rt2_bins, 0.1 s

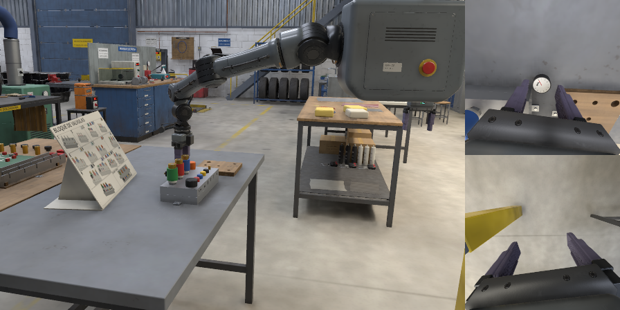R 518 -289 205, 0 0 -100, 0 100 0, 94. L 358 702 62, 0 0 -100, 95 -30 0, 54. Base. Camera -1269 420 485, 97 5 -23, 5 -100 2

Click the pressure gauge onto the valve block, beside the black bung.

0 128 128 128 128 128 128 0 128 128 123 128 128 128 110 128 128 128
